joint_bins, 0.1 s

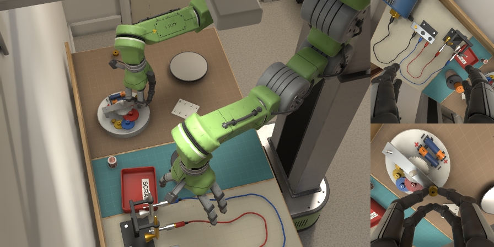R joints -21 -2 52 51 138 129 -76, 487 -23 84, -6 5 -100, -63 -78 0, 14, tips 18 -12 146, 18 17 146, -18 7 146, -18 -4 146. L joints 30 -9 92 34 108 162 -156, 455 415 271, 0 0 -100, 60 -80 0, 126, tips 18 74 147, 18 -74 147, -18 -74 147, -18 74 147. Torso joints 780. Base. Camera 616 910 1347, -15 -54 -83, -97 26 1

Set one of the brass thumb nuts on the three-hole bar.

129 130 121 136 130 126 172 0 128 128 128 128 128 128 128 128 128 128 128 128 128 128 128 128 128 128 128 255 128 128 128 128 128 128 128 128 128 128 128 128 128 128 128 128
